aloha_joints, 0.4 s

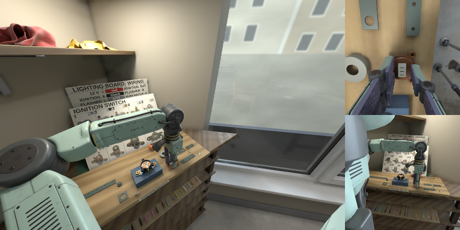R joints -30 109 77 119 -112 -92 -7, 561 -222 46, 0 0 -100, -99 -10 0, 24. Torso joints 586. Base. Camera 236 -44 484, 77 -43 -47, -48 -87 0
[-0.522, 1.895, 1.344, 2.074, -1.959, -1.602, -0.127, 0.20, 0.586, 0.000, 0.000, 0.000]

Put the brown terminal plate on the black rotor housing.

[-0.522, 1.893, 1.345, 2.075, -1.957, -1.601, -0.127, 0.06, 0.586, 0.000, 0.000, 0.000]
